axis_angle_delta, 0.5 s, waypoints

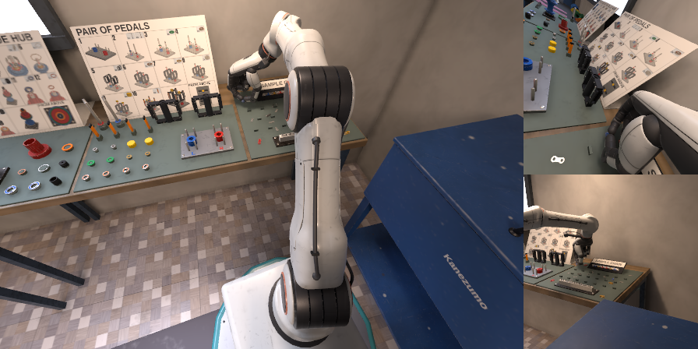R 753 -93 19, -1 6 -100, 74 67 4, 0, tips 24 55 155, 26 76 157, 9 62 98, -14 57 87, -29 55 79. Base. Camera 13 109 510, 59 -21 -78, -36 -93 -1

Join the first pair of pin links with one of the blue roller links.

position: 0.1 0.0 0.4; rotation: -0.35 0.30 0.89 0.1; thumb: 0.1 0.5 -0.2; index: 0.1 -0.3 -0.2; middle: 0.0 0.0 0.0; ring: 0.0 0.0 0.0; little: 0.0 0.0 0.0
base: 0.0 0.0 0.0
